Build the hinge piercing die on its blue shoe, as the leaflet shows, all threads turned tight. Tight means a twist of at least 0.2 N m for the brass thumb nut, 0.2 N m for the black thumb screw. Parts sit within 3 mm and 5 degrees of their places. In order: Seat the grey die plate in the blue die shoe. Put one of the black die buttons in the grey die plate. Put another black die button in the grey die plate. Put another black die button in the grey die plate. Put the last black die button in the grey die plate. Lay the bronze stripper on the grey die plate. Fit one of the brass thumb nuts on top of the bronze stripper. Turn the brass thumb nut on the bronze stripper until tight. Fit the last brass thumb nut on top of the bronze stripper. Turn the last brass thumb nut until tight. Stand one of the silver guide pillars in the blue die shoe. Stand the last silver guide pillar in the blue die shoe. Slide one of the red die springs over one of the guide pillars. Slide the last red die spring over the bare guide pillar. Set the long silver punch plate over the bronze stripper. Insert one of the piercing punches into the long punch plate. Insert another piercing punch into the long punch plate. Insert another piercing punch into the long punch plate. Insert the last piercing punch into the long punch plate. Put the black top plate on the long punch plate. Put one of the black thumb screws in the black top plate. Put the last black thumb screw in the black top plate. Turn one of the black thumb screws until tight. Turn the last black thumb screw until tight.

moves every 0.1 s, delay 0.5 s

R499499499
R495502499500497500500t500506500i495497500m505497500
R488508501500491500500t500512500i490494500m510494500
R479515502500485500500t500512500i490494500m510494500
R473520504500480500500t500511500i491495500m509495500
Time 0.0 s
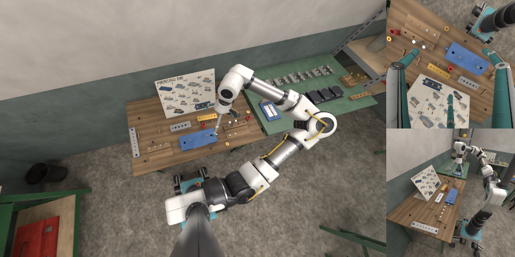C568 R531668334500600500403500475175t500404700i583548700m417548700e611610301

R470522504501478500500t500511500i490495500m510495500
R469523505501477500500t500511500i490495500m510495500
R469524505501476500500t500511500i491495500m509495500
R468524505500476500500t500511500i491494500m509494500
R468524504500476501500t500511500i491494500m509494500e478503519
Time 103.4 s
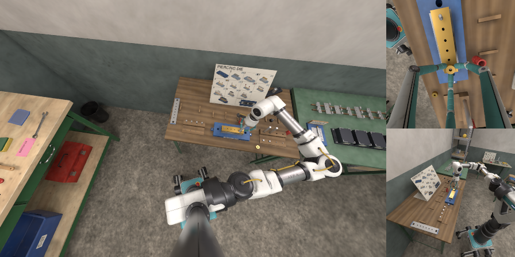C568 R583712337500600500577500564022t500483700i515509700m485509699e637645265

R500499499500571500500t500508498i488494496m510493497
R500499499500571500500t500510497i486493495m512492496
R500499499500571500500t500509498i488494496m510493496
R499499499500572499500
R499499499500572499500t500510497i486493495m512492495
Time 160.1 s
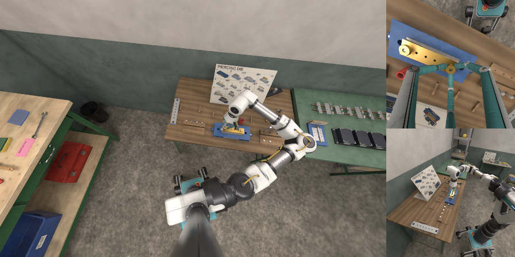C568 R553712341500600500406500535022t500483699i516509699m485509699e626652292

Rt500498500i501501500m499501500
R499499499500488500500m498501500
R499498499500467500500i500501500
R499498499500448500500
R500498498500437500500e502497497
R500498498501433500500
R500498499501432500500
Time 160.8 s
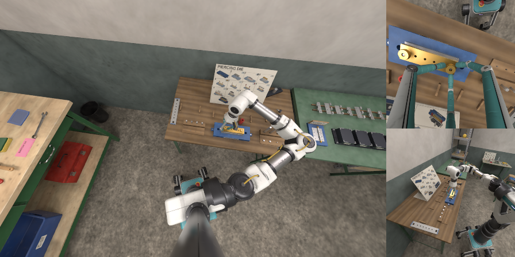C568 R553712341499600500407500536031t500478699i519510699m482511699e626652292

R499498499501431500500
R499498499500431500500
R499498499500431500500
R499498499500432500500
R499499499500432501500
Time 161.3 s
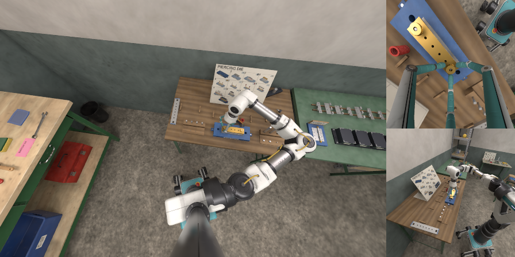C568 R553712341500600499408499461032t500478699i519511699m480512699e626651292

R499499499500432501500
R499499498500432501500e503497496
R499498498501432500500
R499498499501431500500
R499498499501431500500
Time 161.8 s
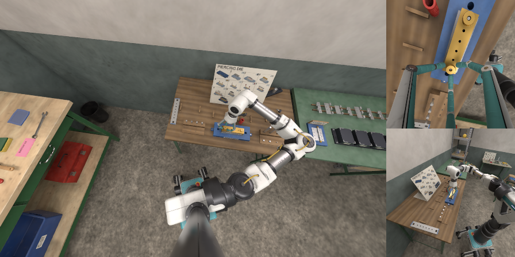C568 R553712341500600499492499400032t500478699i519511699m480512699e626652293

R499499499500431500500
R499499499500432500500
R499499499500432501500
R500499499500432501500
R500499498500431501500
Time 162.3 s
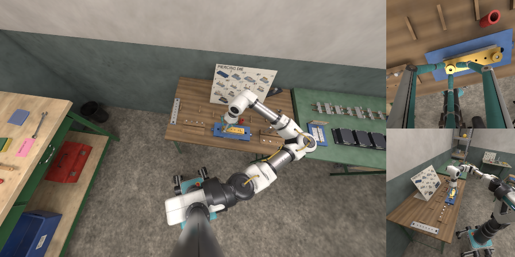C568 R553711341500600500579500439032t500478699i519511699m480512699e626651293

R499499498501431500500e501497497
R499499499501431500500
R499498499501432500500
R499498499500432500500
R499499499500432500500
